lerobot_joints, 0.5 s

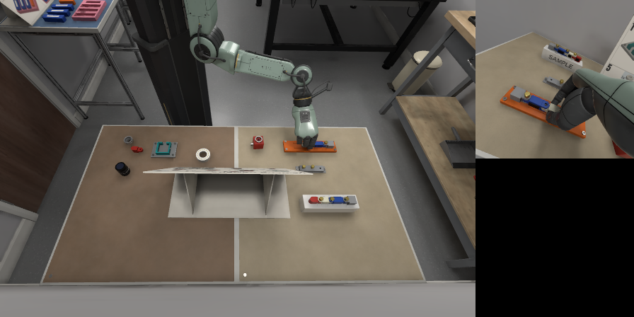R joints -24 -5 92 -36 -69 89, 527 87 33, 20 14 -97, 61 -79 1, 5, tips 20 40 148, 21 74 150, 8 54 76, -14 51 68. Torso joints 845. Base. Camera 610 -483 741, -31 40 -86, 77 64 2
{"j1.pos": -24.4, "j2.pos": -4.9, "j3.pos": 92.5, "j4.pos": -36.2, "j5.pos": -69.0, "j6.pos": 89.1, "grip.pos": 4, "thumb_x.pos": 19.9, "thumb_y.pos": 40.0, "thumb_z.pos": 148.4, "index_x.pos": 21.0, "index_y.pos": 73.9, "index_z.pos": 150.0, "middle_x.pos": 8.2, "middle_y.pos": 54.2, "middle_z.pos": 75.8, "ring_x.pos": -13.7, "ring_y.pos": 51.4, "ring_z.pos": 67.6, "t1.pos": 845.0, "forward.pos": 0.0, "left.pos": 0.0, "turn_left.pos": 0.0}

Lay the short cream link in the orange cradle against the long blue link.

{"j1.pos": -24.7, "j2.pos": -4.2, "j3.pos": 92.0, "j4.pos": -36.4, "j5.pos": -70.3, "j6.pos": 88.5, "grip.pos": 6, "thumb_x.pos": 19.9, "thumb_y.pos": 39.0, "thumb_z.pos": 148.4, "index_x.pos": 21.0, "index_y.pos": 74.9, "index_z.pos": 150.0, "middle_x.pos": 8.1, "middle_y.pos": 53.5, "middle_z.pos": 76.3, "ring_x.pos": -13.6, "ring_y.pos": 51.4, "ring_z.pos": 67.6, "t1.pos": 845.0, "forward.pos": 0.0, "left.pos": 0.0, "turn_left.pos": 0.0}
